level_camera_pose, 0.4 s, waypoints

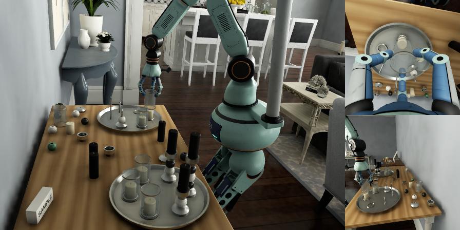R -65 499 1442, 1 100 0, -15 0 -99, 51, tips 0 -31 145, 30 17 146, -30 17 146. Base. Camera 650, 4 39 92, 100 -9 0
R484625610501600500485500401051t500500500i500500500m500500500 B500500500

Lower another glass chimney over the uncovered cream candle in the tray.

R484627611501600500485501401037t500510497i479493493m521493493
